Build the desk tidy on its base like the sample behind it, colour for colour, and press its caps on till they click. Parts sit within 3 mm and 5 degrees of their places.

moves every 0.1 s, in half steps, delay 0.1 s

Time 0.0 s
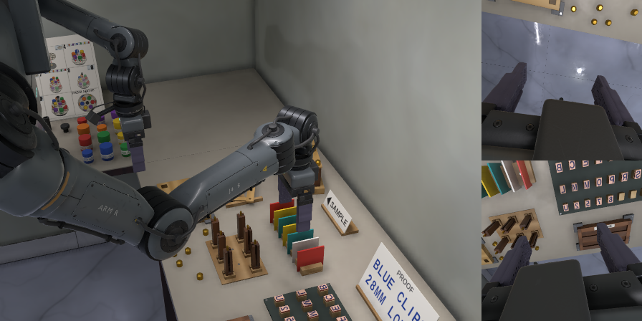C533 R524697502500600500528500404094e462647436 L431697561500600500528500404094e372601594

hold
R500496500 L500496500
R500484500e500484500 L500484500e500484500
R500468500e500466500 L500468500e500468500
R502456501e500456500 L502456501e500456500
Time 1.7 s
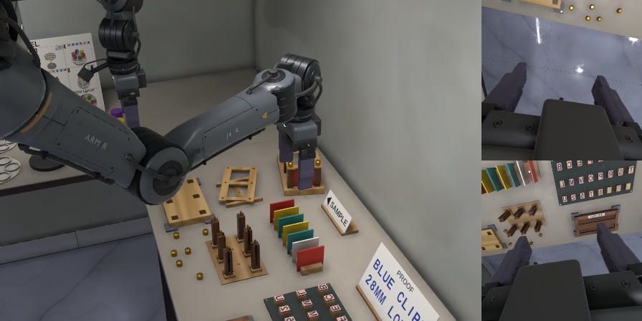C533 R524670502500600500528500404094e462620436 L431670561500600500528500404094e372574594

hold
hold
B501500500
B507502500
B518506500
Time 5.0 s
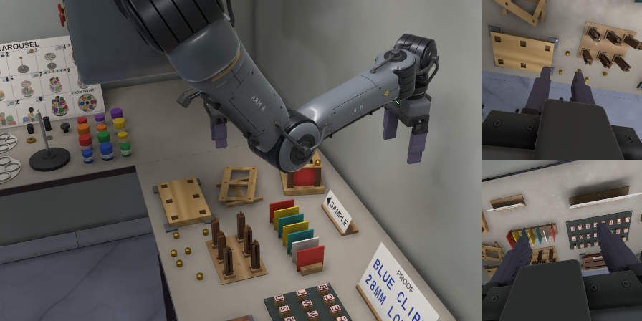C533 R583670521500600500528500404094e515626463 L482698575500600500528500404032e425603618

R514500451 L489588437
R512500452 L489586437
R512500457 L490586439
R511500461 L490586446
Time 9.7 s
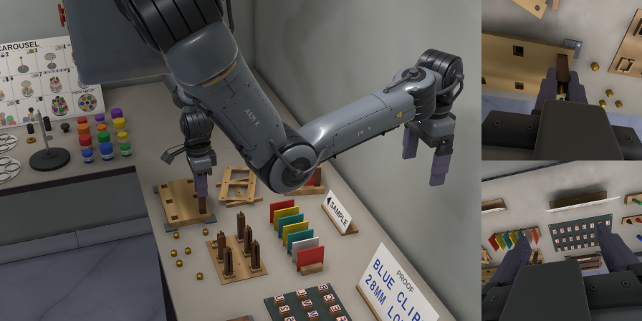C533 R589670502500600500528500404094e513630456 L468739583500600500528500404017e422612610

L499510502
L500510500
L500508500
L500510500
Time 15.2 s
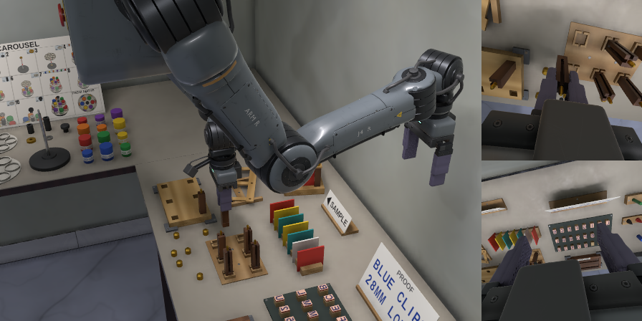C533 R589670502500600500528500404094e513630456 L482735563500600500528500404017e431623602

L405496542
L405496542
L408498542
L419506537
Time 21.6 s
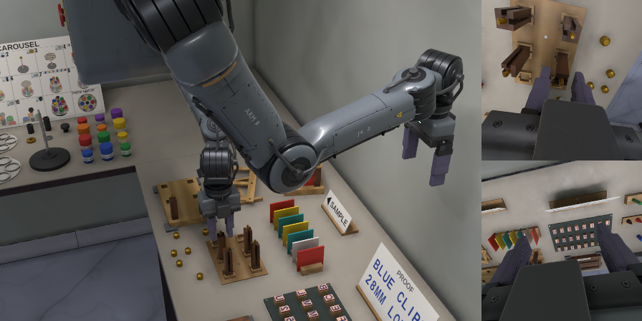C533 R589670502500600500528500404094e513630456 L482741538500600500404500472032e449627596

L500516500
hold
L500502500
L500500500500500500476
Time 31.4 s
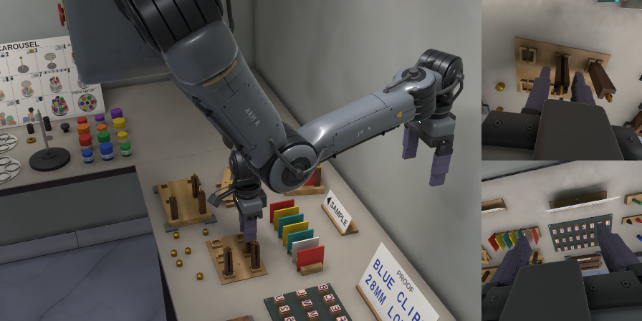C533 R589670502500600500528500404094e513630456 L499744543500600500528500404032e448633587

hold
hold
hold
hold
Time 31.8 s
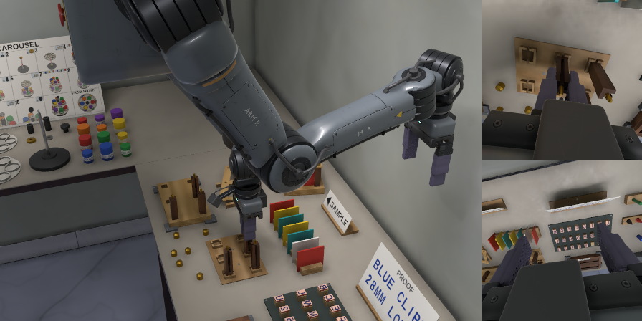C533 R589670502500600500528500404094e513630456 L499744543500600500528500404017e448633587

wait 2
L500482500
L495462504e489490522
L479452522e475480538
L461448541e458472551
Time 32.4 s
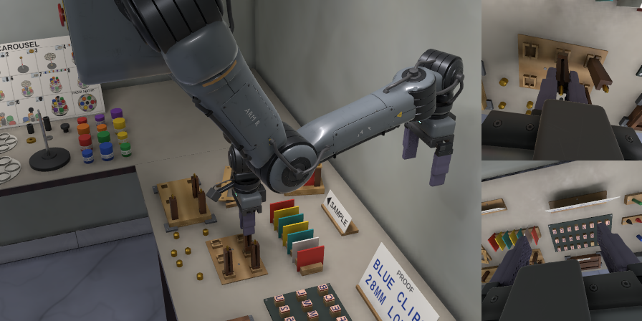C533 R589670502500600500528500404094e513630456 L498739543500600500528500404017e446632589

L443454555e449462560
L435464566e447452563
L429468570e447442563
L429466567e451436561
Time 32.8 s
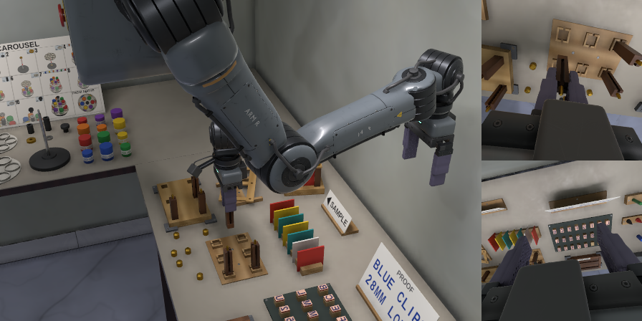C533 R589670502500600500528500404094e513630456 L485729556500600500528500404017e436624601

L432466567
L431468568
L429472570
L431480568
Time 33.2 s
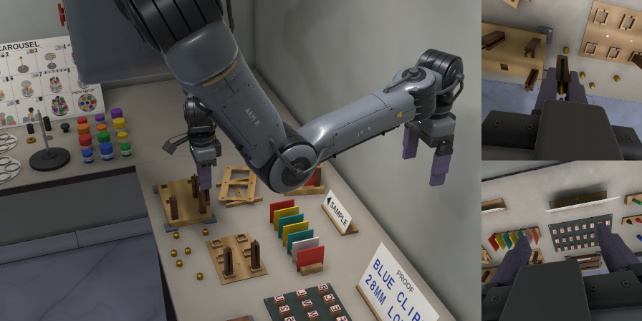C533 R589670502500600500528500404094e513630456 L470722571500600500528500404017e425609614

L432504567
L436528565
L437544563
L438552561
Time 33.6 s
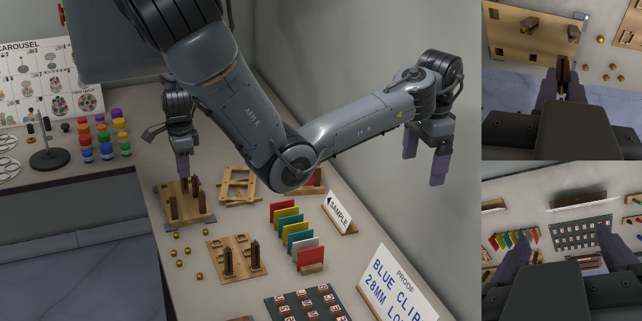C533 R589670502500600500528500404094e513630456 L455724585500600500528500404017e419596621

L443556555
L453554545
L471542526
L490528510
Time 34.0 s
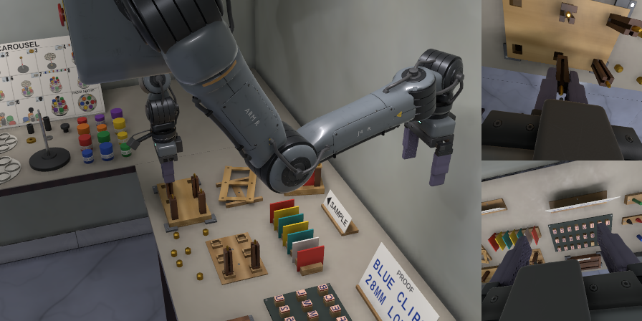C533 R589670502500600500528500404094e513630456 L443736596500600500528500404017e417597619

hold
L500504500
hold
hold
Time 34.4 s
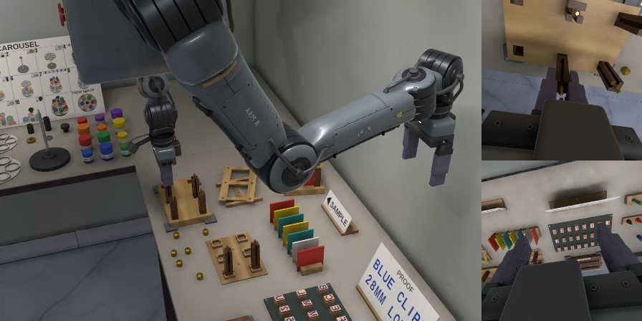C533 R589670502500600500528500404094e513630456 L443739597500600500528500404017e417600617

hold
L500502500
L500506500
L500508500
L500510500
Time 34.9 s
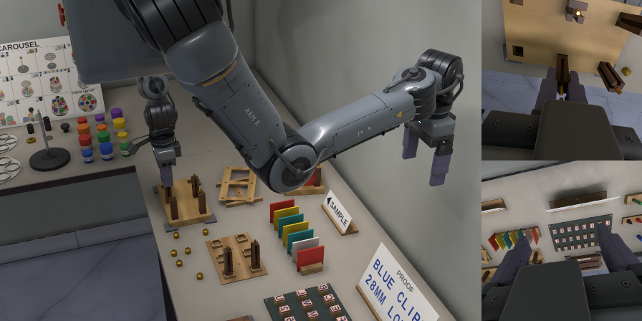C533 R589670502500600500528500404094e513630456 L443740597500600500528500404017e417600617

L502510501
L500510500
L500508500
L500508500
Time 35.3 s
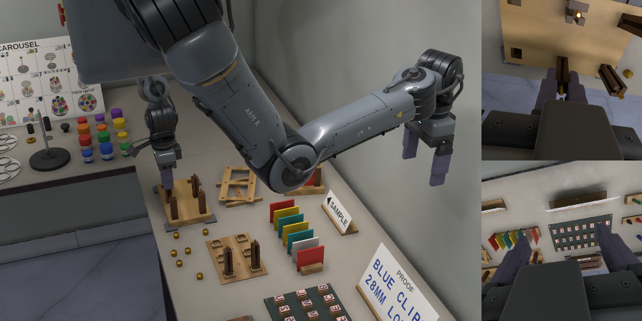C533 R589670502500600500528500404094e513630456 L443742597500600500528500404017e417602616

L500510500
L500510500500500500515
L500506500
L500502500
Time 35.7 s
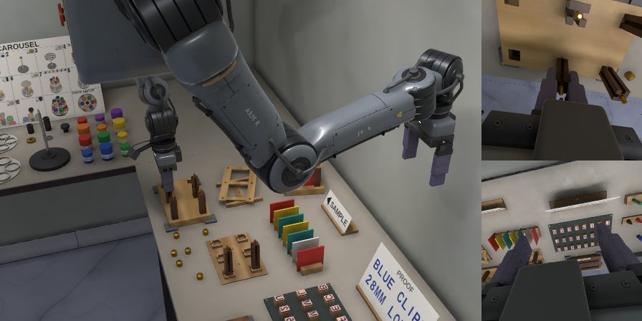C533 R589670502500600500528500404094e513630456 L443744597500600500528500404017e417604615

hold
hold
hold
hold
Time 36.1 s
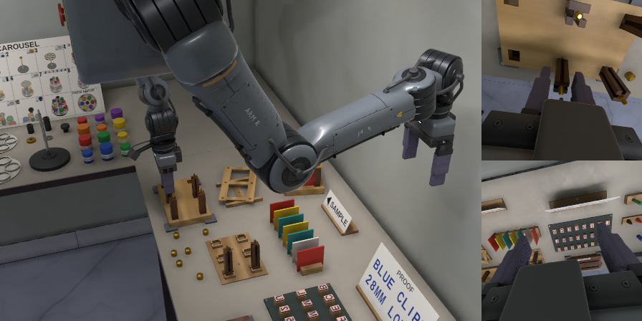C533 R589670502500600500528500404094e513630456 L443744597500600500528500404032e417604614

hold
hold
hold
L500478500
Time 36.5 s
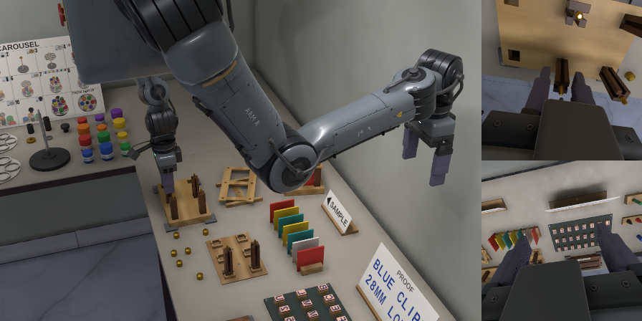C533 R589670502500600500528500404094e513630456 L443744597500600500528500404032e417604614

L501454496
L508434486e502452531
L519428467e506454529
L535450441
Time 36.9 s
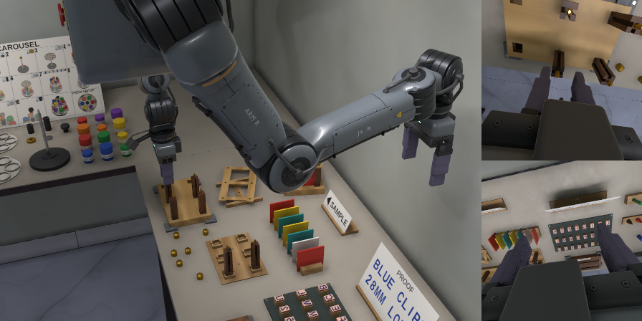C533 R589670502500600500528500404094e513630456 L444733594500600500528500404032e417597619

L545480421
L553496407
L555500407
L554500408
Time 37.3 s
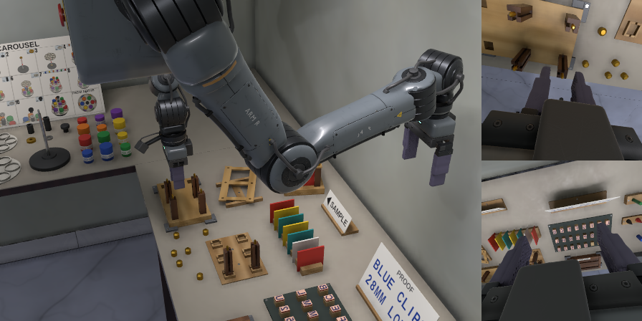C533 R589670502500600500528500404094e513630456 L454728577500600500528500404032e418600618

L554500408
L554502408e526562457
L554502408e530560452
L551500409e529560447
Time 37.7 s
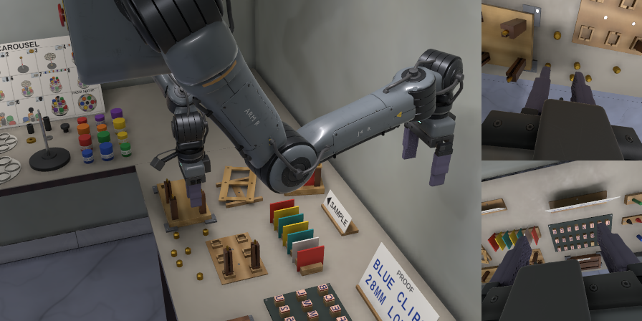C533 R589670502500600500528500404094e513630456 L468728555500600500528500404032e424616607

L551500409
L553500407
L553502410
L549508415
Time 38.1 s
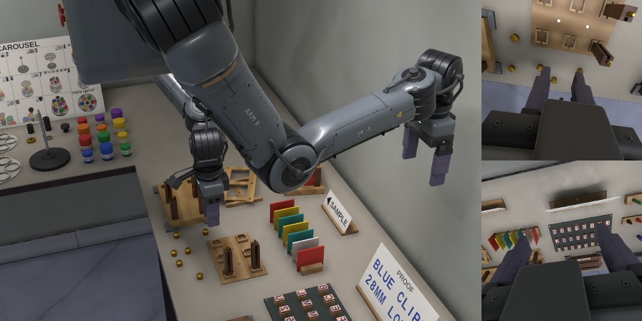C533 R589670502500600500528500404094e513630456 L478729537500600500528500404032e428626596

L542512425e541538441
L528520451
L512526479
L502518497
